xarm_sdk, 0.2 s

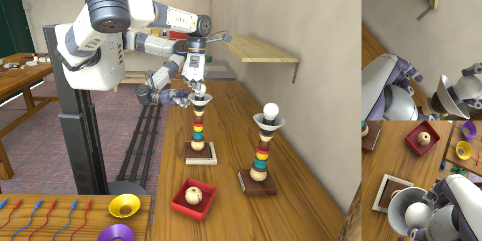R 524 -167 302, 7 49 -87, -12 -86 -50, 24, tips 15 20 124, 15 73 125, 6 45 63, -10 43 55, -22 42 51. L 480 -116 234, 71 -70 0, -70 -71 0, 40, tips 15 -9 124, 15 -85 126, 7 -43 74, -10 -40 66, -21 -39 59. Base. Camera 576 -1014 588, -13 89 -45, 99 15 1
right.set_servo_cartesian([524.0, -166.8, 301.7, -150.1, 0.1, -7.7])
right.set_gripper_position(213)
right.move_thumb(15.1, 20.0, 124.4)
right.move_index(14.6, 73.4, 125.1)
right.move_middle(6.3, 44.8, 62.9)
right.move_ring(-9.8, 42.8, 55.4)
right.move_little(-22.0, 41.6, 50.5)
left.set_servo_cartesian([479.8, -116.2, 233.6, 116.2, -89.8, 19.0])
left.set_gripper_position(356)
left.move_thumb(14.6, -8.9, 124.4)
left.move_index(14.9, -84.6, 125.5)
left.move_middle(6.6, -43.5, 74.1)
left.move_ring(-9.7, -40.0, 65.7)
left.move_little(-20.9, -39.1, 59.4)
base.move(0.0, 0.0, 0.0)

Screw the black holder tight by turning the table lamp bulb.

right.set_servo_cartesian([524.4, -166.6, 301.7, -150.1, 0.1, 2.8])
right.set_gripper_position(228)
right.move_thumb(15.1, 18.0, 124.4)
right.move_index(14.6, 75.4, 125.1)
right.move_middle(6.3, 44.8, 62.8)
right.move_ring(-10.0, 42.3, 55.6)
right.move_little(-21.7, 41.6, 50.5)
left.set_gripper_position(351)
left.move_thumb(14.5, -9.0, 124.4)
left.move_index(14.9, -84.7, 125.5)
left.move_middle(6.6, -43.5, 74.2)
left.move_ring(-9.8, -39.9, 65.6)
left.move_little(-21.4, -39.1, 58.8)
base.move(0.0, -0.1, 0.0)
